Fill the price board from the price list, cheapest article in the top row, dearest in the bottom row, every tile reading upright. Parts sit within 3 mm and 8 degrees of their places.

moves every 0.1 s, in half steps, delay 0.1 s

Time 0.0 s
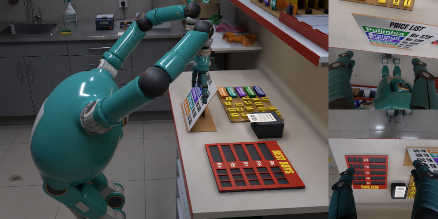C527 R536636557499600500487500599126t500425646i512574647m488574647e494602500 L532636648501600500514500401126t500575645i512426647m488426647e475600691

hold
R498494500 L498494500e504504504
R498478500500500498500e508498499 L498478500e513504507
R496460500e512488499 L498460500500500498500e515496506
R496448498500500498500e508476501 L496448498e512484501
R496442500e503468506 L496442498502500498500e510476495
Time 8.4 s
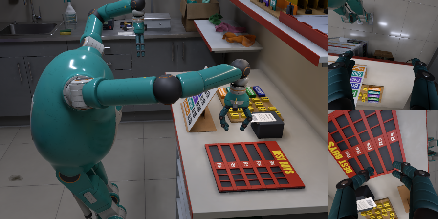C527 R569667542500600500402500522041t500470645i512528647m488528647e504610505 L467636692500600500484500599126t500575645i512426647m488426647e407602728

hold
B502502501
B505506503
B509510505
B513514507
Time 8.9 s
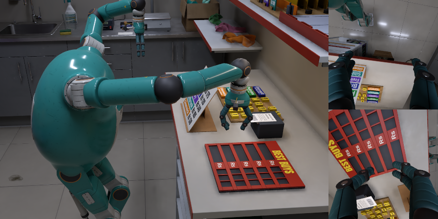C527 R570667544500600500402500522041t500470645i512528647m488528647e505610506 L468636693499600500483500599126t500575645i512426647m488426647e408602729

B517517509
B520521512
B523524513
B525528515
B528530516
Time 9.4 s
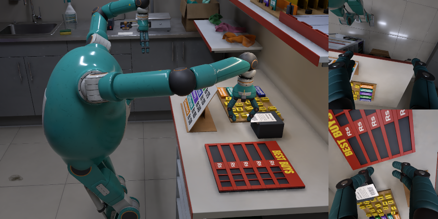C527 R579667561500600500402500518041t500470645i512528647m488528647e517610521 L472636706499600500480500598126t500575645i512426647m488426647e410602740

B530533517
B532535518
B533536519
B534537520
B535539521
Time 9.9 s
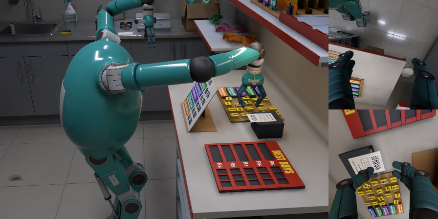C527 R596667596500600500401500511041t500470645i512528647m488528647e535610548 L478636733499600500472500596126t500575645i512426647m488426647e414602760

B536539521
B536539521
B535538520
B534537519
B533536519
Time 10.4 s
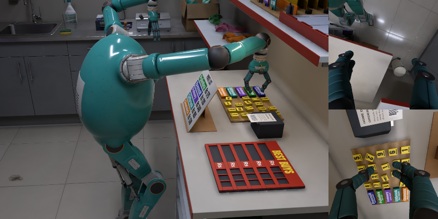C527 R611667635500600500400500503041t500470645i512528647m488528647e553610582 L483636762499600500465500594126t500575645i512426647m488426647e416602784

B532535519
B530532517
B527530515
B524527514
B522523513
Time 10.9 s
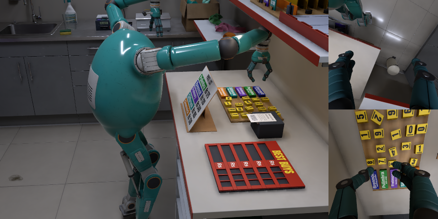C527 R621667668500600500400500497041t500470645i512528647m488528647e567610612 L485636786499600500459500591126t500575645i512426647m488426647e417602804

B519520511
B516517509
B512513507
B508509505
B504505503
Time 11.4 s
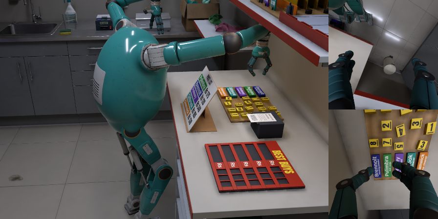C527 R625667686500600499400500493041t500470645i512528647m488528647e574610630 L485636799499600500456500590126t500575645i512426647m488426647e417602816

hold
hold
hold
hold
hold
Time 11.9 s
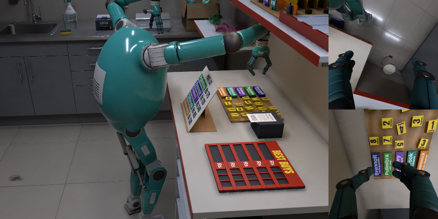C527 R625667687500600500400500493041t500470645i512528647m488528647e575610632 L485636800499600500455500589126t500575645i512426647m488426647e417602817

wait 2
E499499
E487493
E464482
E432466
E401450
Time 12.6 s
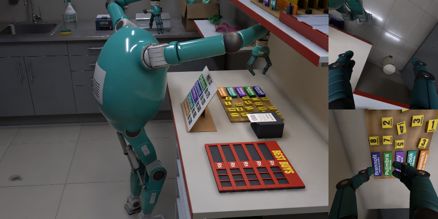C527 R625667687500600500400500493041t500470645i512528647m488528647e575610632 L485636800499600500455500589126t500575645i512426647m488426647e417602817

E374437
E356428
E347423
E349424
E360429
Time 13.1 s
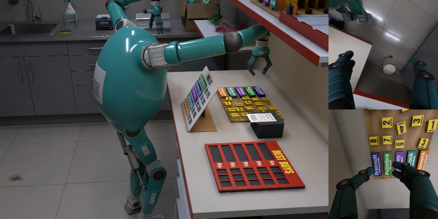C527 R625667687500600500400500493041t500470645i512528647m488528647e575610632 L485636800499600500455500589126t500575645i512426647m488426647e417602817

E381440
E410454
E444472
hold
hold
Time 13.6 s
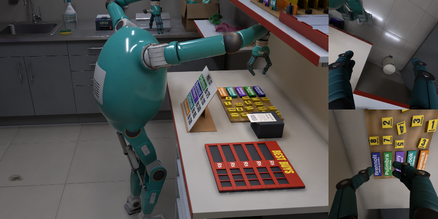C527 R625667687500600500400500493041t500470645i512528647m488528647e575610632 L485636800499600500455500589126t500575645i512426647m488426647e417602817

hold
hold
hold
hold
R488510502
R473520508
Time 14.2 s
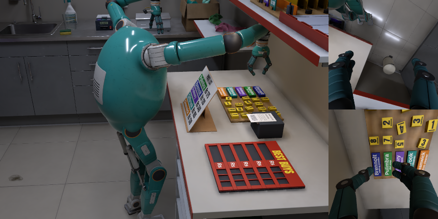C527 R625667687500600500400500493041t500470645i512528647m488528647e575610632 L485636800499600500455500589126t500575645i512426647m488426647e417602817

R459530511
R449538513
R437548515
R432552517
R428554518
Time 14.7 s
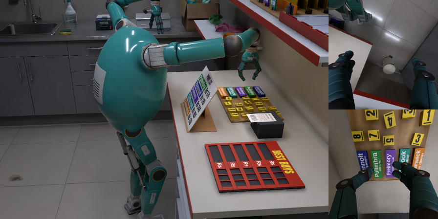C527 R611677691500600500400500493041t500470645i512528647m488528647e575612627 L485636800499600500455500589126t500575645i512426647m488426647e417602817

R430552518501498502500
R438546517
R450540515
R462528512
R474518505
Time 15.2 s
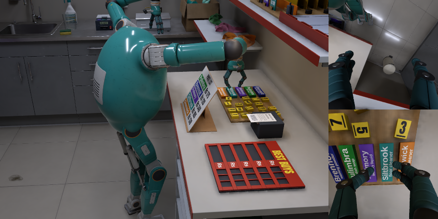C527 R595690695500600500400500492041t500470645i512528647m488528647e575616625 L485636800499600500455500589126t500575645i512426647m488426647e417602817

R488510502
hold
R500500500
hold
R500500500
R501512502
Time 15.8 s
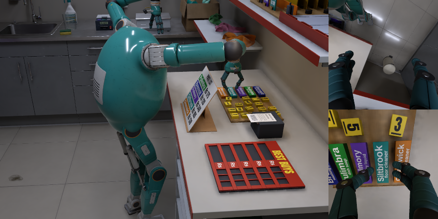C527 R593692696500600500400500492041t500470645i512528647m488528647e575617625 L485636800499600500455500589126t500575645i512426647m488426647e417602817

R503524501
R502528499
R502522499501500497500t500504500i500496500m500496500
R500516500t500505500i500495500m500495500
R500510500500500500500t500505500
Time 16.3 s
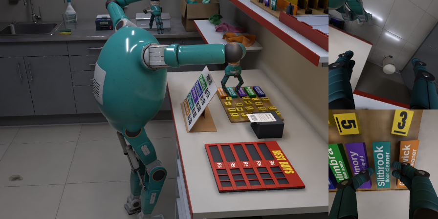C527 R593697696500600500400500492037t500472645i512527646m488527646e576619626 L485636800499600500455500589126t500575645i512426647m488426647e417602817

Rt500505500i500495500m500495500
Rt500501500i500499500m500499500
R502502499t500504499i500497499m500497499
Rt500508497i500494498m500495498
Rt500509497i500493498m500493498
hold
R500498500
R500482500
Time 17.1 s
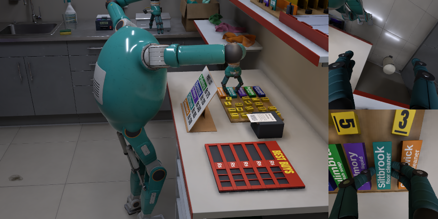C527 R593698696500600500400500492032t500475645i512524646m488524646e576620626 L485636800499600500455500589126t500575645i512426647m488426647e417602817

R500462496
R501454474
R504460447e483468449
R509464415501500497500
R509464394
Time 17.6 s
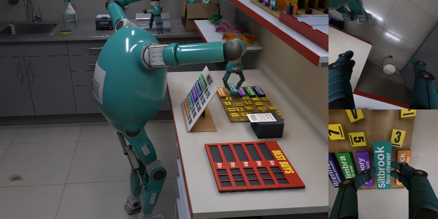C527 R594688688501600501400501492032t500475645i512524646m488524646e574615620 L485636800499600500455500589126t500575645i512426647m488426647e416602817

R508470379
R509472377500500500500
R509474377
R509474377499500498500
R511474376501500497500
